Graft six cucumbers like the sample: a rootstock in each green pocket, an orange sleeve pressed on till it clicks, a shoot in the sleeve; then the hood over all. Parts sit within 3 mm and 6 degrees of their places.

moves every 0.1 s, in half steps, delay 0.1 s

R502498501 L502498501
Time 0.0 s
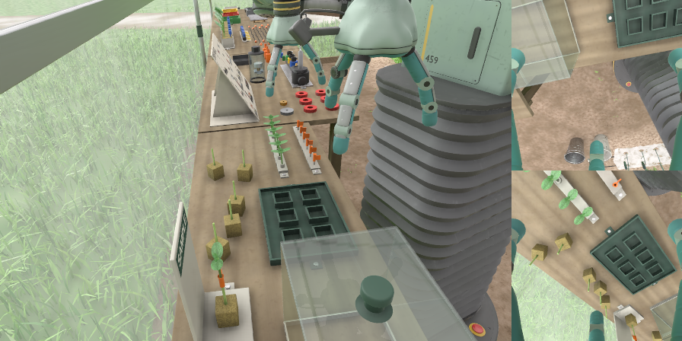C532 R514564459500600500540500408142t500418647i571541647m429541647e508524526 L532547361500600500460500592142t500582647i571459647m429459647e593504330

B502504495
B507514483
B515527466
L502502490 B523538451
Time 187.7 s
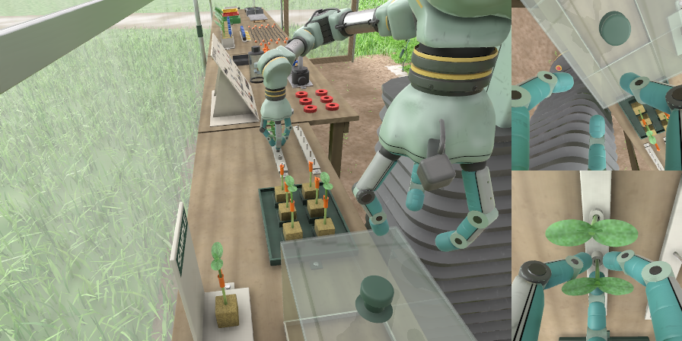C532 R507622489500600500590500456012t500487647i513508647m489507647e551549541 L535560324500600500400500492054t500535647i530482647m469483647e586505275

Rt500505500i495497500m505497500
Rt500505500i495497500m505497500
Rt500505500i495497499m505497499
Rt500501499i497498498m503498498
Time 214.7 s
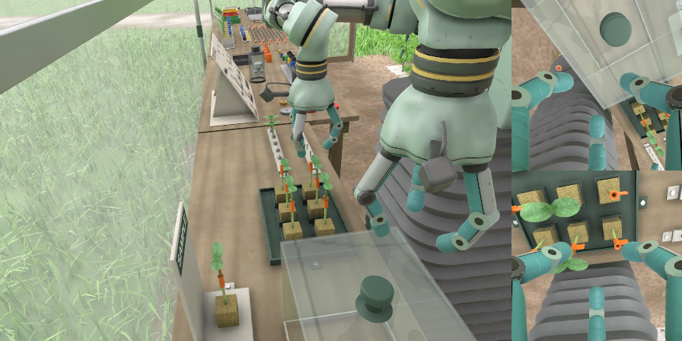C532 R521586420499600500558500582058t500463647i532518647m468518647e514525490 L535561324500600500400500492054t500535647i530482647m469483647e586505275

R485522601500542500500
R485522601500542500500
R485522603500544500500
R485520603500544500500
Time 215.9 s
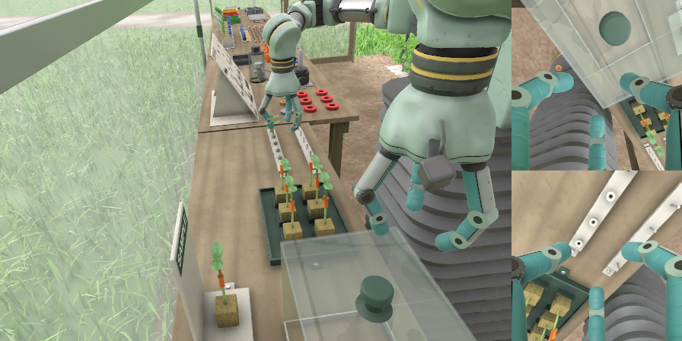C532 R511599477500600500599500513058t500463647i532518647m468518647e545535538 L535561324500600500400500492054t500535647i530482647m469483647e586505275

R485520601500542502500
R483520601500542500500
R484520599500542500500
R484528597502542500500
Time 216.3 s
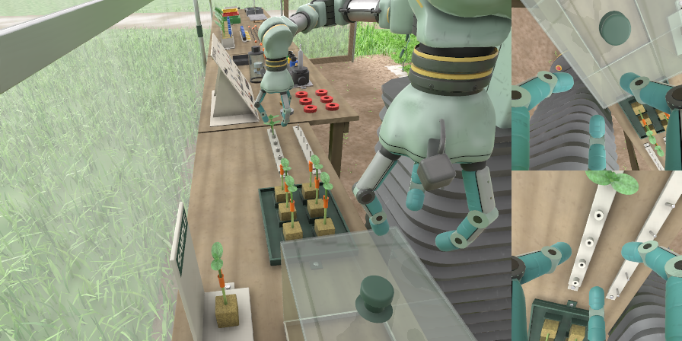C532 R508603495500600500599500486058t500463647i532518647m468518647e556537546 L535560324500600500400500492054t500535647i530482647m469483647e586505275

R486538589502542500500
R493556562502534500500
R497572532500524502500
R501570508500512502500
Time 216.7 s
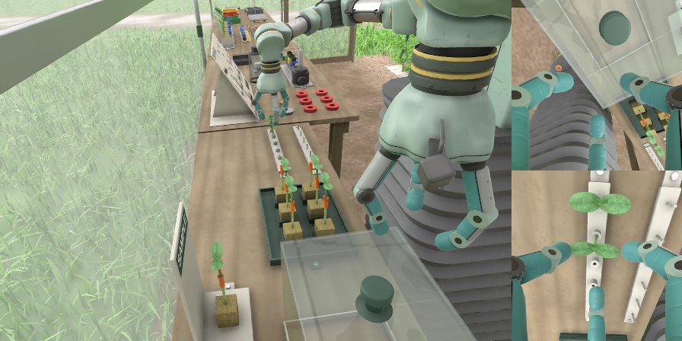C532 R505611512500600500592500461058t500463647i532518647m468518647e563539549 L535560324500600500400500492054t500535647i530482647m469483647e586505275

R502554500
R502528498
hold
hold
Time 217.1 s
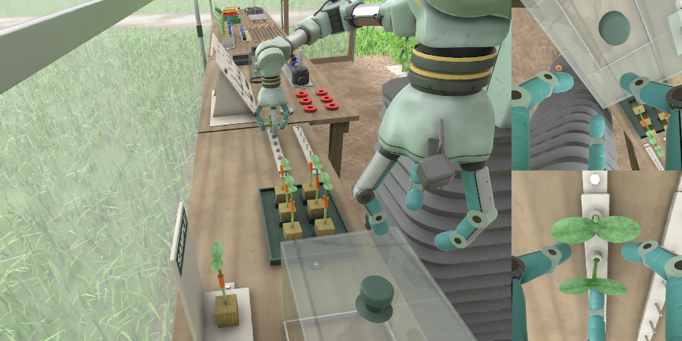C532 R505621513500600500590500456058t500463647i532518647m468518647e563543549 L535560324500600500400500492054t500535647i530482647m469483647e586505275

R502498498
hold
hold
hold
R500496498
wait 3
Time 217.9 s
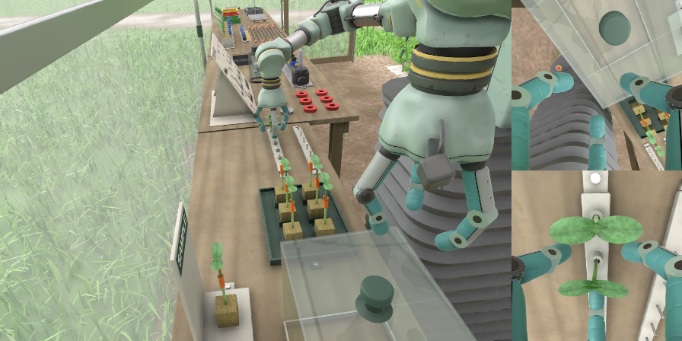C532 R505622513500600500590500456058t500463647i532518647m468518647e562543549 L535560324500600500400500492054t500535647i530482647m469483647e586505275

R502498498t500505500i496498500m504498500
hold
Rt500505500i496498500m504497500
Rt500505500i496497500m504497500
Rt500505500i496497500m504497500
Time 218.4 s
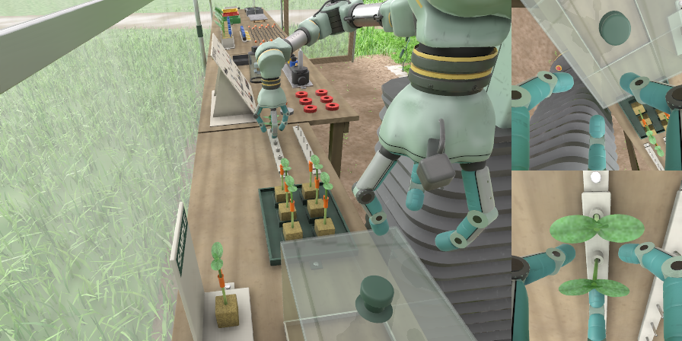C532 R505622512500600500590500456050t500468647i528516647m472517647e562543549 L535560324500600500400500492054t500535647i530482647m469483647e586505275

R502496498t500505500i496497500m505498500
Rt500505500i496498500m505498500
Rt500505500i495498500m505498500
Rt500505500i495498500m504497500
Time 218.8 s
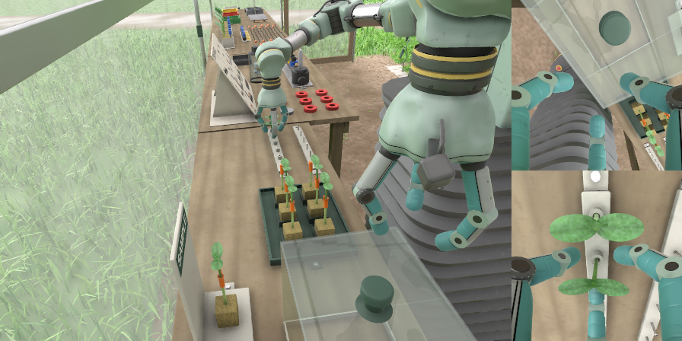C532 R505622512500600500590500456039t500474647i524513647m476514647e562543549 L535560324500600500400500492054t500535647i530482647m469483647e586505275

R502498500t500505500i496498500m504497500
Rt500505500i496497500m504497500
Rt500505500i496497500m505497500
Rt500505500i496497500m505498500
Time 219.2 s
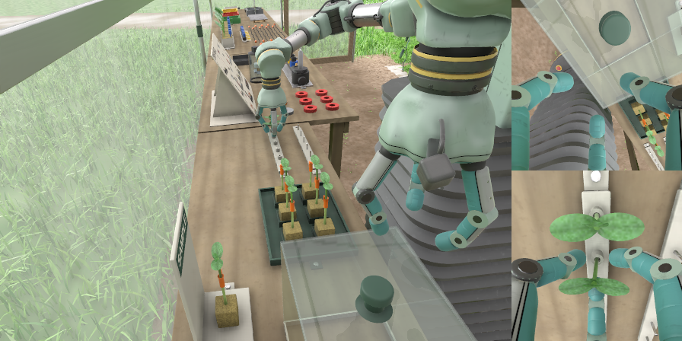C532 R505622512500600500590500456027t500480647i519511647m481511647e562543549 L535560324500600500400500492054t500535647i530482647m469483647e586505275

Rt500505500i495498500m505497500
Rt500505500i495498500m505497500
Rt500505500i495498500m505497500
Rt500505500i495497500m505497500
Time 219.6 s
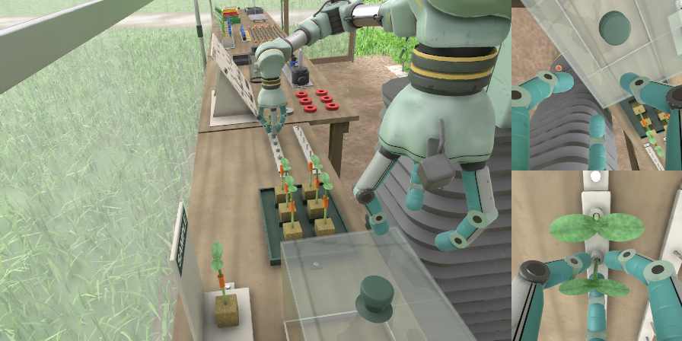C532 R505622512500600500590500456015t500486647i514508647m486508647e562543549 L535560324500600500400500492054t500535647i530482647m469483647e586505275

Rt500505500i495497500m505497500
Rt500505500i495497500m505497500
Rt500505500i495497500m505497500
Rt500501500i495497500m501499500
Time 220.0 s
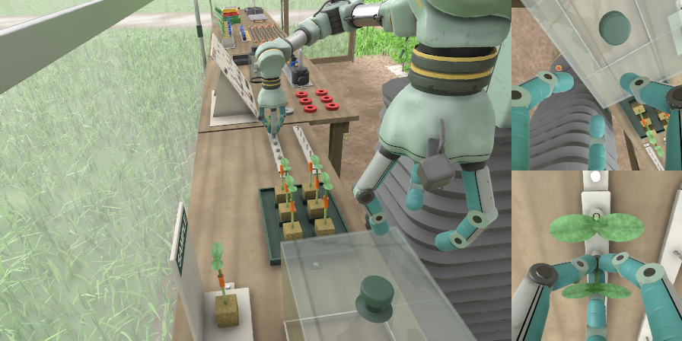C532 R505622512500600500590500456005t500491647i510506647m491505647e562543549 L535560324500600500400500492054t500535647i530482647m469483647e586505275

Rt500503498i497498498m504498497
Rt500504497i495497496m506496495
Ri496498496m507496496
Rm506497497
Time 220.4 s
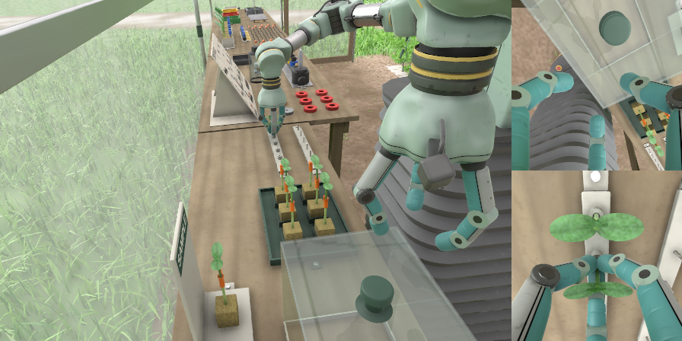C532 R505622512500600500590500456000t500492647i507504647m492504647e562543549 L535560324500600500400500492054t500535647i530482647m469483647e586505275

R502496500m505497498
R502484498
R502468498
R502448494500494500500
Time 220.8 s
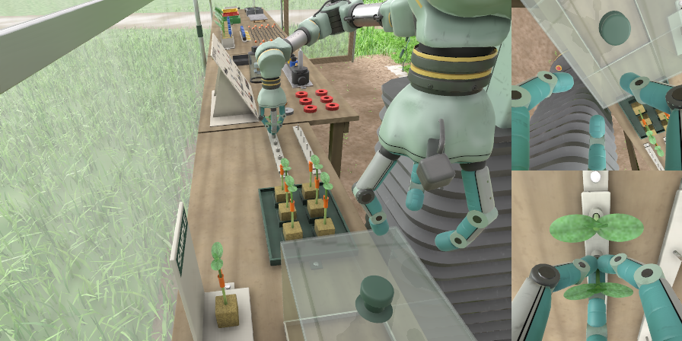C532 R505621512500600500590500456000t500493646i508505646m493504647e562543549 L535560324500600500400500492054t500535647i530482647m469483647e586505275

R503436486500486500500
R503436462500474500500
R503446438500464500500
R503458416500458498500
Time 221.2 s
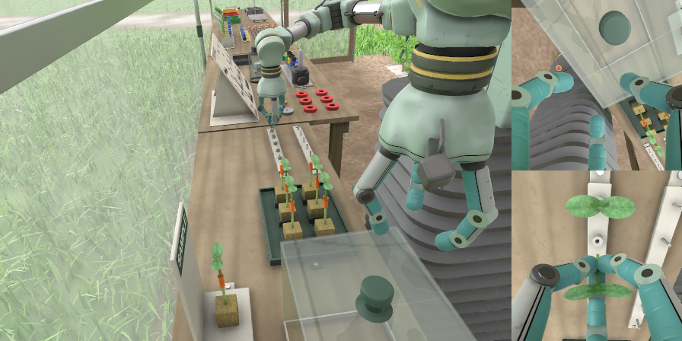C532 R505611510499600500593500463000t500493646i508505646m493504647e562540549 L535560324500600500400500492054t500535647i530482647m469483647e586505275

R502468408500456498500
R502472406500456500500
R504474408500456500500e439490461
R504472408500456500500e437482459
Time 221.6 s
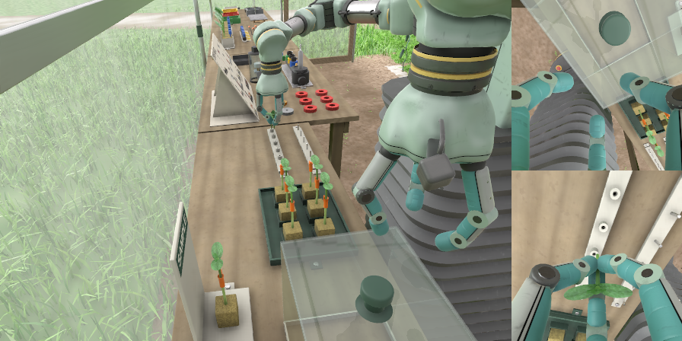C532 R505605494500600500599500490000t500493646i508505646m493504647e553538544 L535561324500600500400500492054t500535647i530482647m469483647e586505275

R504474408500456500500e436486452
R504474408500456500500e436492448
R502472406500456500500e435488442
R502474408498456500500
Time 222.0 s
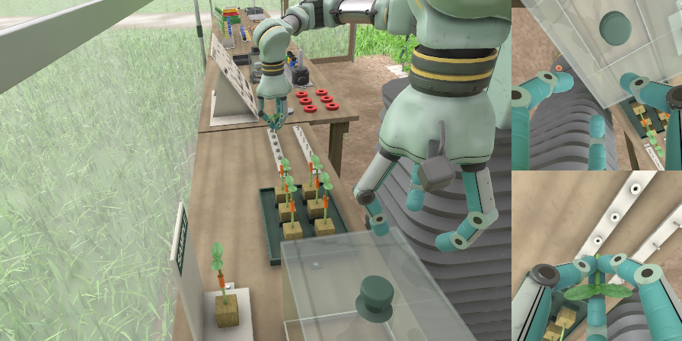C532 R505601479500600500599500515000t500493646i508505646m493504647e542536536 L535561324500600500400500492054t500535647i530482647m469483647e586505275

R504474408498456500500
R504472408498456500500
R504474408500456500500
R502474408500456500500
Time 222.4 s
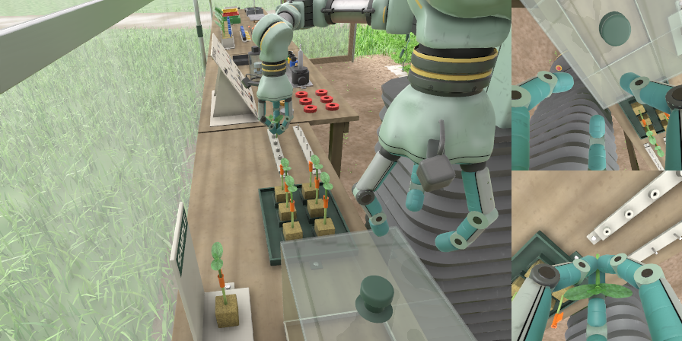C532 R505597461500600500591500542000t500493646i508505646m493504647e531533525 L535561324500600500400500492054t500535647i530482647m469483647e586505275

R504474408500456500500
R504472408498456500500
R504474410498456502500
R504478410498456502500
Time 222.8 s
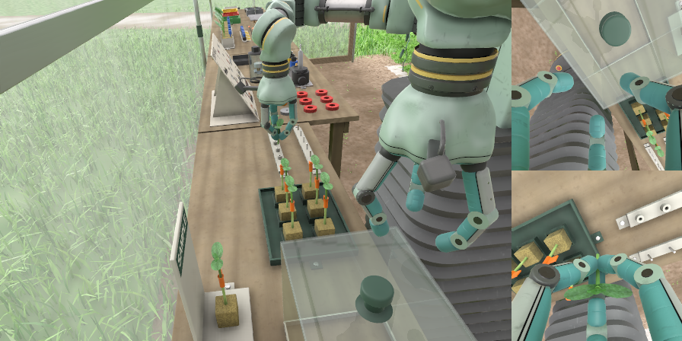C532 R506591442500600500573499568000t500493646i508505646m493504647e521529510 L535561324500600500400500492054t500535647i530482647m469483647e586505275

R503486414500458500500
R503504436500464500500t500503499i496498498m506496497
R501520462500472500500
R501522486498484500500
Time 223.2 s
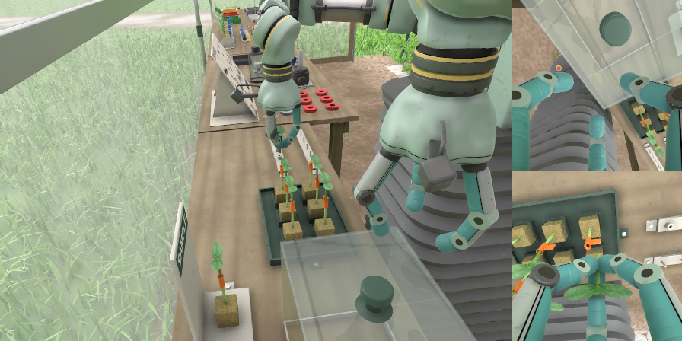C532 R506589426500600500552500585000t500493646i508505646m493504647e515526495 L535561324500600500400500492054t500535647i530482647m469483647e586505275

hold
R502502504500498500500
hold
hold
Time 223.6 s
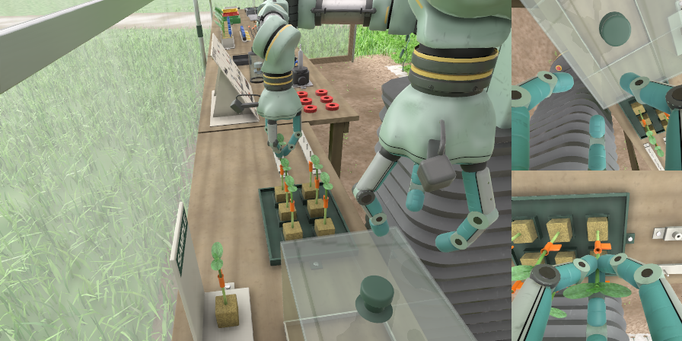C532 R506592424500600500546500589000t500493647i508505646m493504647e515528494 L535561324500600500400500492054t500535647i530482647m469483647e586505275

hold
hold
hold
R504498504
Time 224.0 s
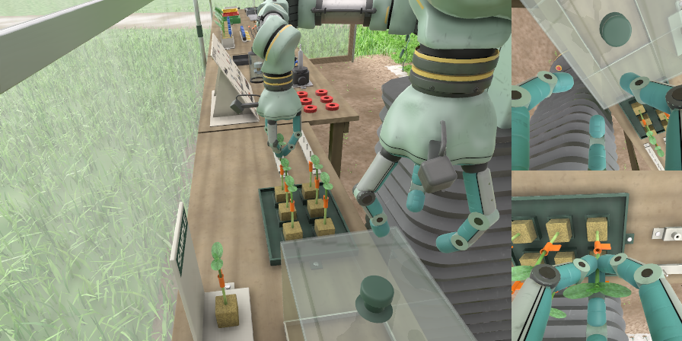C532 R506592424500600500545499589000t500493647i508505646m493504647e514528493 L535561324500600500400500492054t500535647i530482647m469483647e586505275

hold
hold
hold
R500504502497508494500
R500512502495514488500
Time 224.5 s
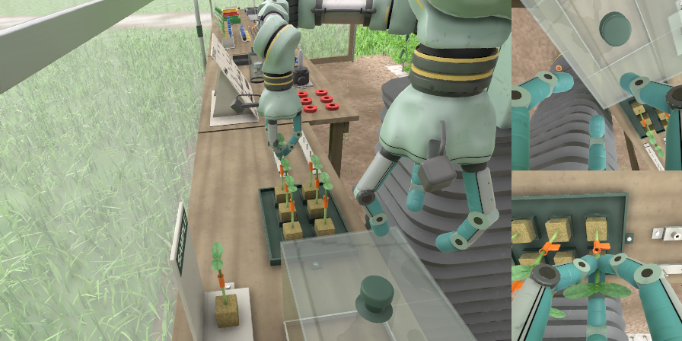C532 R506592424500600500546499589000t500493647i508505646m493504647e515528493 L535561324500600500400500492054t500535647i530482647m469483647e586505275

R500518504495514488500
R500520504
R502518502
R502516502
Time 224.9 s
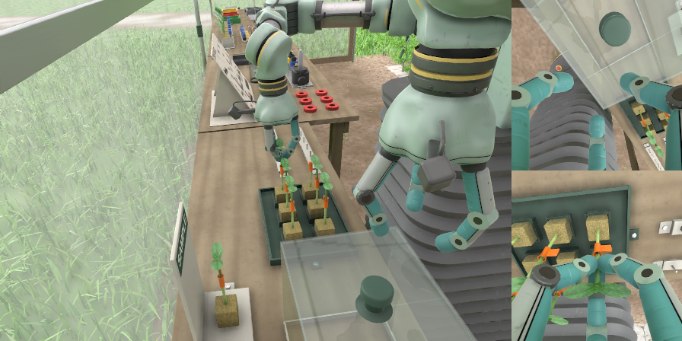C532 R506596424507600498552498585000t500493647i508505646m493504647e515532495 L535561324500600500400500492054t500535647i530482647m469483647e586505275

R504514500
R502512502
R502508502
hold
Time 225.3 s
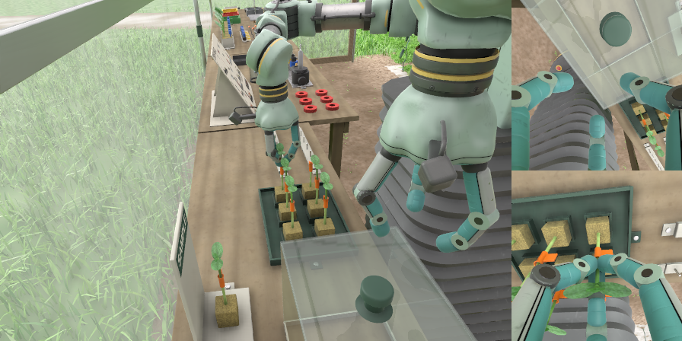C532 R506599424507600498552498586000t500493647i508505646m493504647e515534494 L535561324500600500400500492054t500535647i530482647m469483647e586505275

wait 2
Rt500502499i498499499m503498498
Rt500501500i499500500m501500500
Rt500498500i501501500m499501500
Rt500497500i503502500m498501500
Rt500495500i504502500m496502500
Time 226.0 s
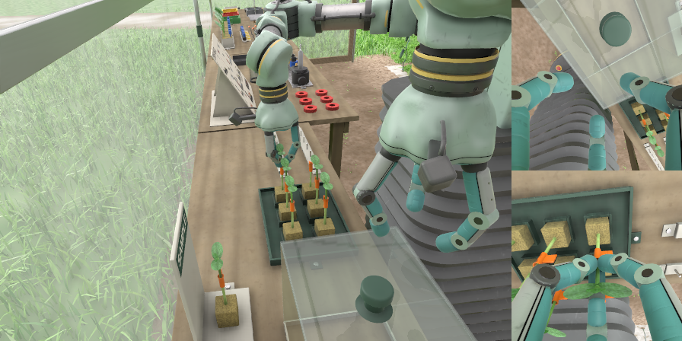C532 R506599424507600498552499586002t500492647i508505647m492505648e515534494 L535561324500600500400500492054t500535647i530482647m469483647e586505275

Rt500492500i507504500m492504500
Rt500485500i513507500m486508500
Rt500479499i519511500m481511499
Rt500480499i518510500m482511499
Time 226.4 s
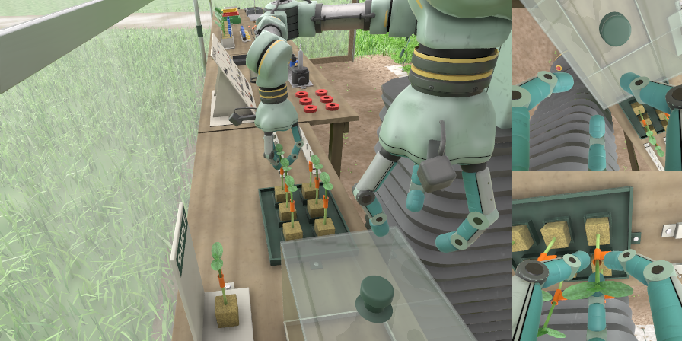C532 R506599424507600498552499586023t500480647i517510647m483510647e515534494 L535561324500600500400500492054t500535647i530482647m469483647e586505275

Ri512507500
Rt500494500
hold
Rm499500500
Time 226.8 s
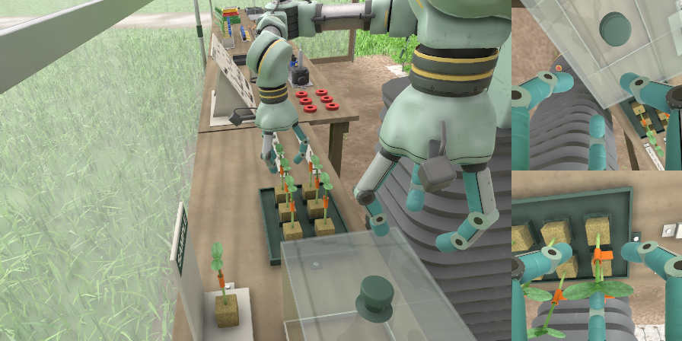C532 R506599424507600498552499586057t500464646i531518647m469518646e515534494 L535561324500600500400500492054t500535647i530482647m469483647e586505275

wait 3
R498492502501490508500
R494484503505480514500
R494468503503482514500
R498454504501492506500
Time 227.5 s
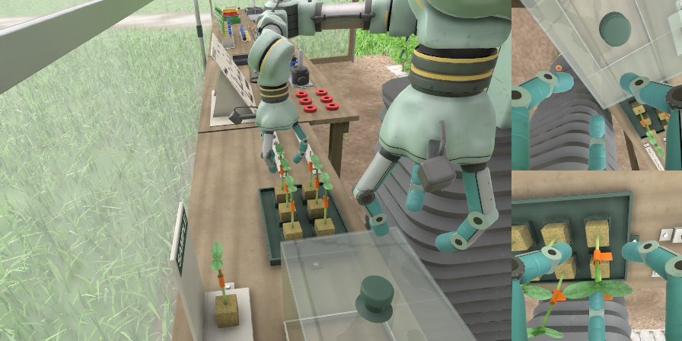C532 R505599424504600498549499587058t500463646i532518647m468518646e515532494 L535561324500600500400500492054t500535647i530482647m469483647e586505275

R501436512500504502500
R502428526500514500500
R503446558500528500500
R503478587500538500500
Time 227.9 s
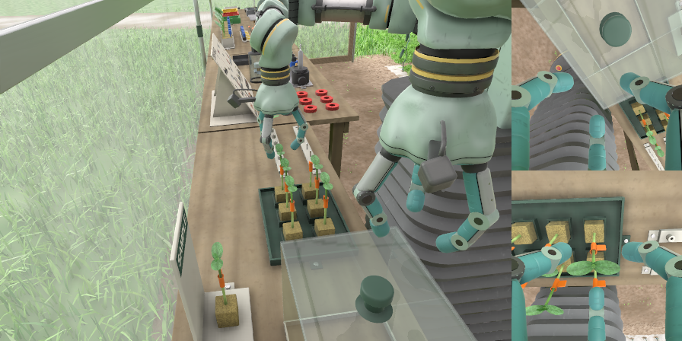C532 R504588426499600500547500588058t500463646i532518647m468518646e515525496 L535561324500600500400500492054t500535647i530482647m469483647e586505275

R503504607500544498500
R503516611500544500500
R503518611500544500500
R503520609500546500500
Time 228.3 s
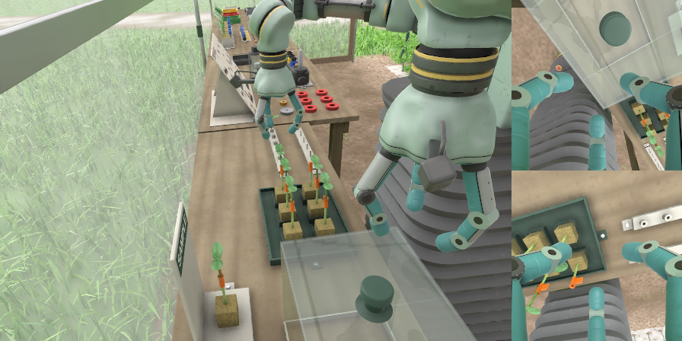C532 R504587443500600500568500574058t500463646i532518647m468518646e522525511 L535561324500600500400500492054t500535647i530482647m469483647e586505275

R503518609500546500500
R501520608500546500500
R501520608502544500500
R503520609502544498500
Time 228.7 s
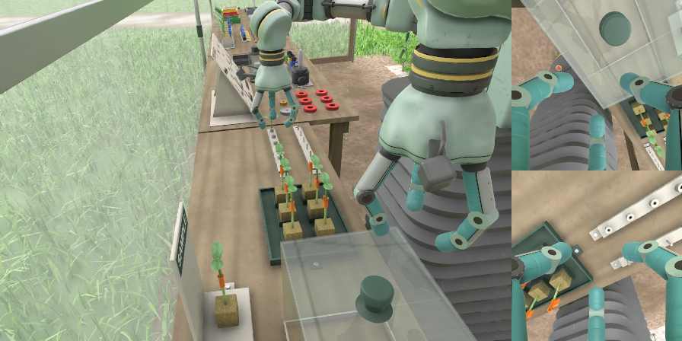C532 R504590461499600499584501554058t500463646i532518647m468518646e534529528 L535561324500600500400500492054t500535647i530482647m469483647e586505275

R503518607500544500500
R501518606500546500500
R501518606500544500500
R501518608500544500500
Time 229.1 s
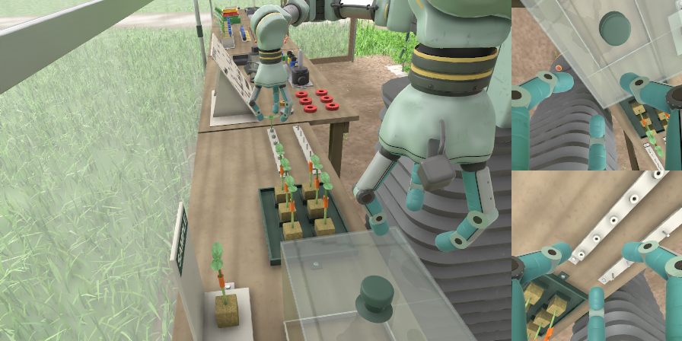C532 R504594481500600500596500528058t500463646i532518647m468518646e547532540 L535561324500600500400500492054t500535647i530482647m469483647e586505275

R503518609500544500500
R503518607502546500500
R503520605502544500500
R501524602502544500500
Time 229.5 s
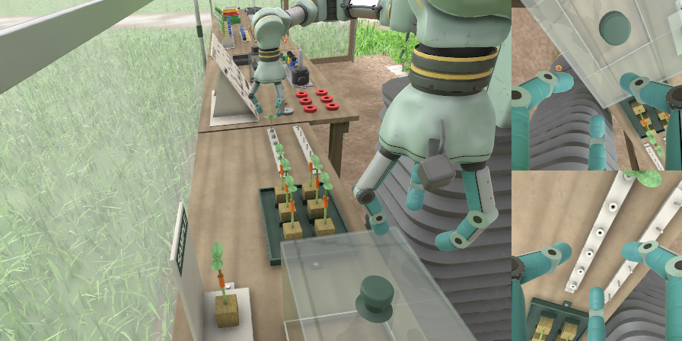C532 R504599503500600499600500496058t500463646i532518647m468518646e559534548 L535560324500600500400500492054t500535647i530482647m469483647e586505275

R502540597500544500500
R501554584500544502500
R501574556500538502500
R502584528502528500500
